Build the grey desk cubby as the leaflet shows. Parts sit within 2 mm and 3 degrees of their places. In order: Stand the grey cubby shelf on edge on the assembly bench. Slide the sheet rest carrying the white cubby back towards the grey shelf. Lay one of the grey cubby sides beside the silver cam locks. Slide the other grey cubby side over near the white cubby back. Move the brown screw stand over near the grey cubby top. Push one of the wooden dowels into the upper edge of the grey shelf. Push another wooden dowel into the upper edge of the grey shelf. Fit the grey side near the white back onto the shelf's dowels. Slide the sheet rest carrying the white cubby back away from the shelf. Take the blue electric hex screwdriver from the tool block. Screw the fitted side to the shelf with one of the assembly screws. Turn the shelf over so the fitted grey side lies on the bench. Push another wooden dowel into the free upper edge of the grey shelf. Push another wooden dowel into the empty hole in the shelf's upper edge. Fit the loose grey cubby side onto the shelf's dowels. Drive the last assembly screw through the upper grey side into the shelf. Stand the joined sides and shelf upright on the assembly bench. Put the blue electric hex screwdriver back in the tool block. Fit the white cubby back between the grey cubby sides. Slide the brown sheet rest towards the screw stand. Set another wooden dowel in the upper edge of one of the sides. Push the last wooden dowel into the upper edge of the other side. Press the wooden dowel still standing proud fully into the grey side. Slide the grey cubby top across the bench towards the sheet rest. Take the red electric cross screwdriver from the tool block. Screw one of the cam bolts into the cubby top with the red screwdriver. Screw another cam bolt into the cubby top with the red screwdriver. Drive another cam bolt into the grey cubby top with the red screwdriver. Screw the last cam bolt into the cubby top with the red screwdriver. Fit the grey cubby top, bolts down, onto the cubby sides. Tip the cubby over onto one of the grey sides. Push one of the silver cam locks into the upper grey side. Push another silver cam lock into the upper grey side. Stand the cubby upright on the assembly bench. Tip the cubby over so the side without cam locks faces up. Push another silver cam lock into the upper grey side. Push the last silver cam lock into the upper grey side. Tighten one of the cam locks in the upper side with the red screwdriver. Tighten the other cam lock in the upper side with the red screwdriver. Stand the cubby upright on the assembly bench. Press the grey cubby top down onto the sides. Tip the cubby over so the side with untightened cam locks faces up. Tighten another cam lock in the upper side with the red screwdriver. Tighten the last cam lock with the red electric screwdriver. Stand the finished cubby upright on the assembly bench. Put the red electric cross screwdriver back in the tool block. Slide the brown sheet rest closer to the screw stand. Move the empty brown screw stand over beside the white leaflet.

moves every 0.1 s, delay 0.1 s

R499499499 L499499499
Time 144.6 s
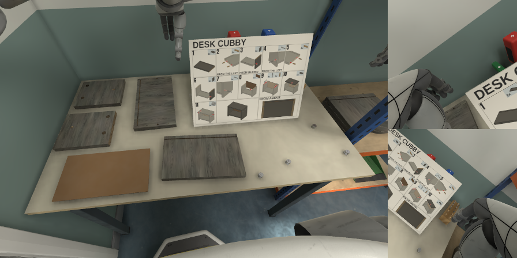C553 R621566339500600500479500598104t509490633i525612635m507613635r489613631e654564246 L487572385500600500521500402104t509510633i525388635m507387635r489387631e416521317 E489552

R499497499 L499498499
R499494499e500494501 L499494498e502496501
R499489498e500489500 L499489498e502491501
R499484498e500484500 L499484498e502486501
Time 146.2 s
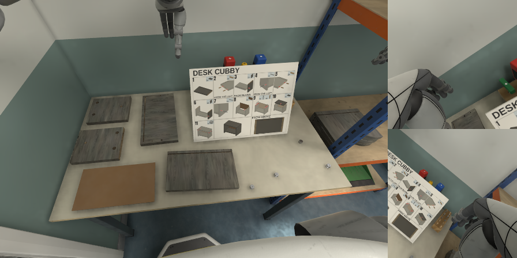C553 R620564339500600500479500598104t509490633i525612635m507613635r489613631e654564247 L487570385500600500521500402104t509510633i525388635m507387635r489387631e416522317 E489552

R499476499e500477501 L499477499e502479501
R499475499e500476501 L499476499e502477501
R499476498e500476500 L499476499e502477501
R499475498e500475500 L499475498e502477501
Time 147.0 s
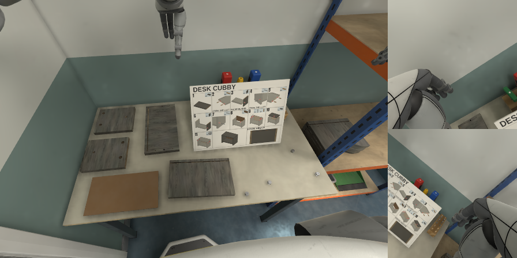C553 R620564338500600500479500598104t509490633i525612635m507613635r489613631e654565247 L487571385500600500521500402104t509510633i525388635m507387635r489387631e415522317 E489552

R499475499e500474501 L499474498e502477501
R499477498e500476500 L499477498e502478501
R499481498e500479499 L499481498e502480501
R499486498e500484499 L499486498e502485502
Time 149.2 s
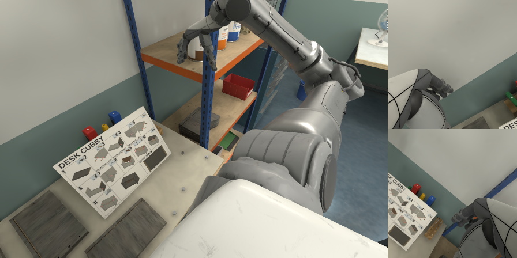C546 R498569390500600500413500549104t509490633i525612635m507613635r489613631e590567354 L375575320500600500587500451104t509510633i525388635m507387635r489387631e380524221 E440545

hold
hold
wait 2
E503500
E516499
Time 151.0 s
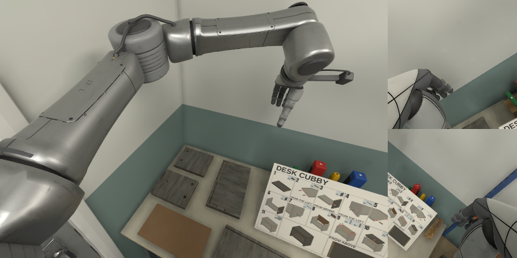C538 R661571246500600500541500591104t509490633i525612635m507613635r489613631e633569151 L580578362500600500460500409104t509510633i525388635m507387635r489387631e482527348 E525538

E613490
E584492
E553495
hold
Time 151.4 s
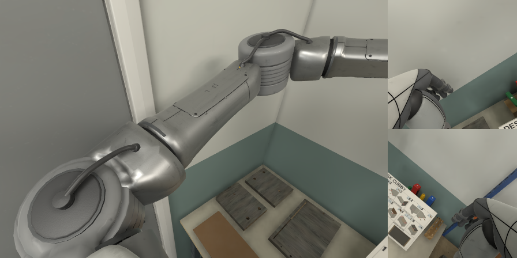C535 R652572171500600500577500563104t509490633i525612635m507613635r489613631e584570099 L632579312500600500423500437104t509510633i525388635m507387635r489387631e538528344 E551535

hold
hold
hold
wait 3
E490504
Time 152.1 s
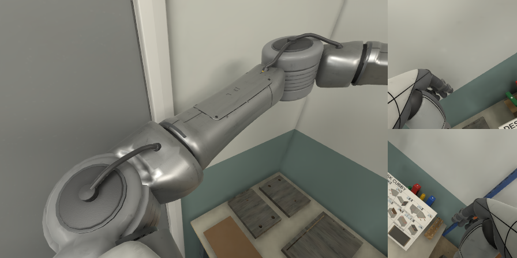C535 R648572162500600500581500558104t509490633i525612635m507613635r489613631e576571094 L637579303500600500419500442104t509510633i525388635m507387635r489387631e545528341 E555535

E466512
E432524
E398536
E371545
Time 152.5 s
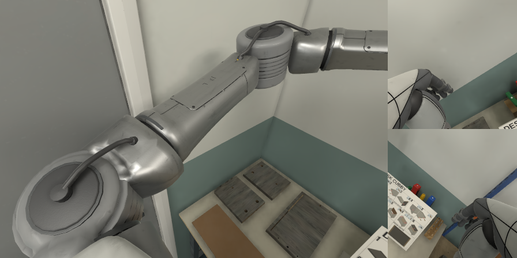C538 R656571186500600500571500570104t509490633i525612635m507613635r489613631e596569108 L624578324500600500429500430104t509510633i525388635m507387635r489387631e527527347 E546538

E356550
E355551
E368546
E394537
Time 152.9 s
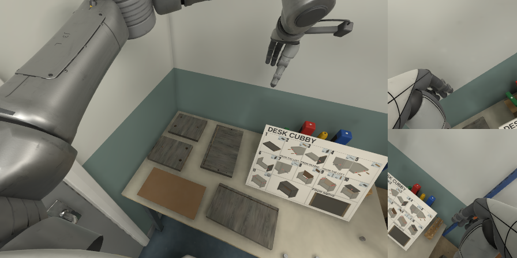C550 R654567279500600500521500598104t509490633i525612635m507613635r489613631e646565181 L552573377500600500479500402104t509510633i525388635m507387635r489387631e458522344 E513550

E430524
hold
hold
hold
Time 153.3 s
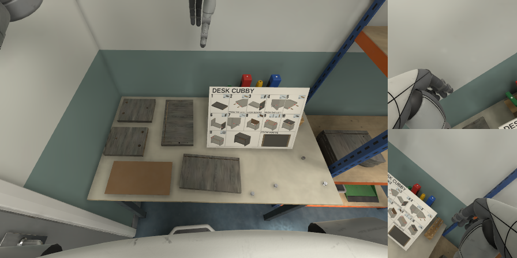C556 R633565324500600500491500600104t509490633i525612635m507613635r489613631e654563228 L506571387500600500509500400104t509510633i525388635m507387635r489387631e426520327 E495556

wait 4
Rt500498500i500503499m500501500
Rt499490496i500513494m500508496r500504498
Rt498480489i500523485m500517489r500511493
Rt497475485i500525480m500524482r500520486
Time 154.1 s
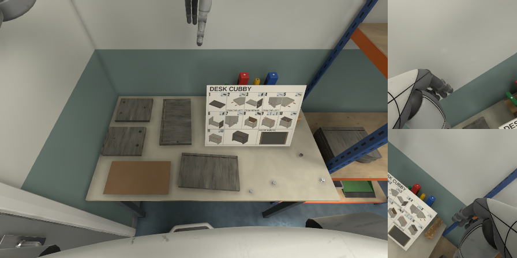C556 R632565325500600500490500600104t508487632i525616634m507615635r489614631e654563230 L504571387500600500510500400104t509510633i525388635m507387635r489387631e425520326 E495556

Rt498480485i500518483m500522481r500525480
Rt499489491i500510489
Rr500510491
Rr500504496
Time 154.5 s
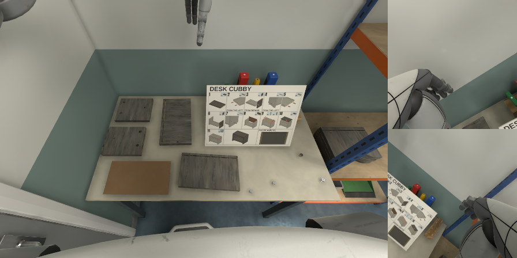C556 R632565325500600500490500600104t506462616i525641614m507641614r489640612e654563230 L504571387500600500510500400104t509510633i525388635m507387635r489387631e425520326 E495556

hold
R494507502500501501500r500501499
R487520508500502502500
R481532514500503504500
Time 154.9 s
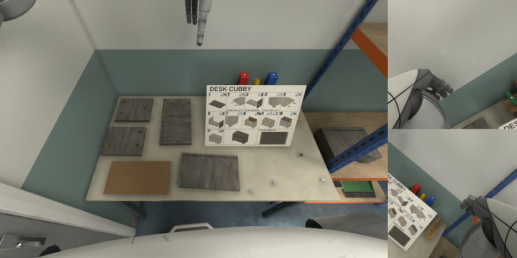C556 R631566326499600500491500600104t506461615i525642612m507642612r488644608e654563230 L504571387500600500510500400104t509510633i525388635m507387635r489387631e425520327 E495556

R477538518501503505500
R475541519501503506500
R475543519501504506500
R475543519501504506500
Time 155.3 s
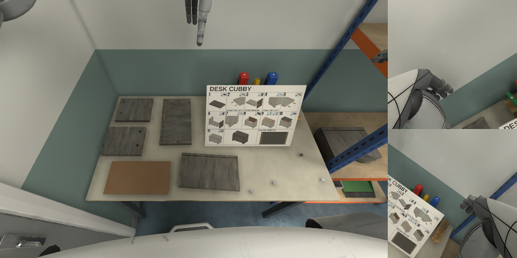C556 R622581333493600499495500600104t506461615i525642612m507642612r488644608e654566231 L504571387500600500510500400104t509510633i525388635m507387635r489387631e425520326 E495556

R474543519501504506500
R474543519501504505500
R474544520501504505500
R473543519501504505500
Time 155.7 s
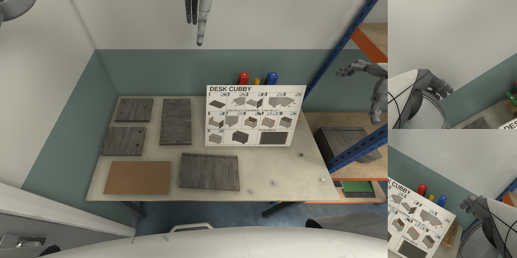C556 R612599342485599500501500600104t506461615i525642612m507642612r488644608e653570236 L504571387500600500510500400104t509510633i525388635m507387635r489387631e425520326 E495556

R470542517500504505500
R466540513499504504500
R463538510498504503500
R459535506496505502500
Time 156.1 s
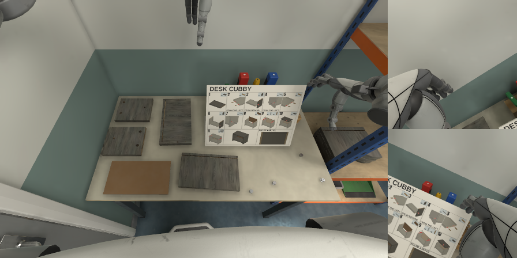C556 R600617349479598499506502600104t506461615i525642612m507642612r488644608e651581245 L504571387500600500510500400104t509510633i525388635m507387635r489387631e425520326 E495556

R456532502495505500500
R454531499495504499500
R453530498495503499500
R454530496495503499500
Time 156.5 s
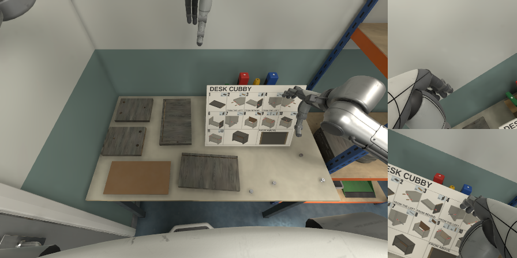C556 R583631350478597494513509599104t506461615i525642612m507642612r488644608e643596256 L504571387500600500510500400104t509510633i525388635m507387635r489387631e426520326 E495556

R455530493497502498500
R455530488498500497500
R456530484500499497500
R457530481501498496500
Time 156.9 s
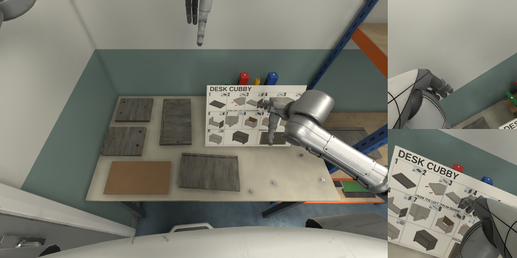C556 R565644347480598490516513598104t506461615i525642612m507642612r488644608e631610264 L504571386500600500510500400104t509510633i525388635m507387635r489387631e426520326 E495556

R457530479502497496500
R457530479502497496500
R458531479502497495500
R458531479503497495500
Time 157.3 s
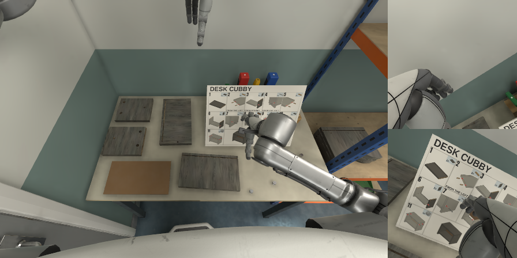C556 R548657340486599492514510599104t506461615i525642612m507642612r488644608e619623264 L504571387500600500510500400104t509510633i525388635m507387635r489387631e426520326 E495556

R458530479503497495500e469522498
R458529479502497496500e469519499
R459529480502497496500e469518498
R463527481502497496500
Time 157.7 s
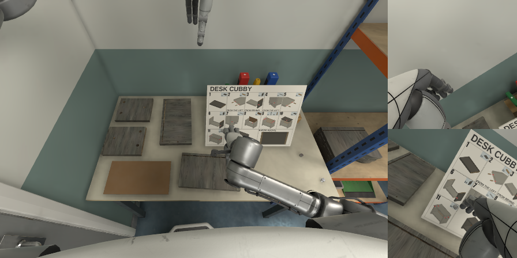C556 R531670332494600495510506599104t506461615i525642612m507642612r488644608e606633262 L505571387500600500510500400104t509510633i525388635m507387635r489387631e426520326 E495556

R468523484502497497500
R474517487501498498500
R480513490501499498500
R488508493
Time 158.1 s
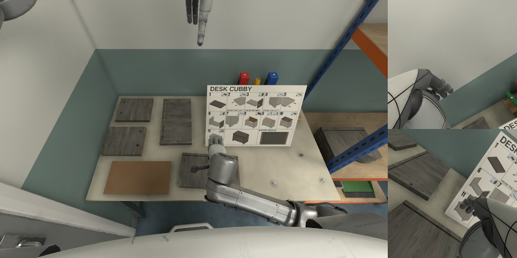C556 R518680325499600498507502600104t506461615i525642612m507642612r488644608e595638260 L505571387500600500510500400104t509510633i525388635m507387635r489387631e427520326 E495556

hold
hold
hold
hold
